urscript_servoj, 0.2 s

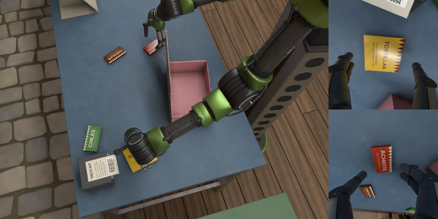R joints -11 -12 92 -37 -55 -97, 455 -186 63, 19 15 -97, -62 78 0, 74, tips 0 -46 145, 12 45 147, -12 45 146. L joints 24 15 63 41 -80 83, 528 346 61, 0 0 -100, 43 -90 0, 126, tips 0 75 146, 12 -74 147, -12 -74 147. Torso joints 807. Base. Camera 443 666 1105, -2 -43 -90, -100 5 0
servoj([-0.1924, -0.2044, 1.6078, -0.6382, -0.9517, -1.6996]) # right
rq_move(106) # right
set_thumb([0.000, -0.046, 0.145]) # right
set_index([0.012, 0.045, 0.147]) # right
set_middle([-0.012, 0.045, 0.146]) # right
servoj([0.4263, 0.2531, 1.1022, 0.7129, -1.3940, 1.4464]) # left
rq_move(0) # left
set_thumb([0.000, 0.075, 0.146]) # left
set_index([0.012, -0.074, 0.147]) # left
set_middle([-0.012, -0.074, 0.147]) # left
set_torso([0.807])
set_base([0.000, 0.000, 0.0000])

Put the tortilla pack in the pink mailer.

servoj([-0.1927, -0.1771, 1.4898, -0.6819, -0.8788, -1.6279]) # right
rq_move(105) # right
set_index([0.012, 0.046, 0.147]) # right
servoj([0.4273, 0.2921, 0.9524, 0.7290, -1.3100, 1.3701]) # left
set_thumb([0.000, 0.075, 0.145]) # left
set_index([0.012, -0.073, 0.147]) # left
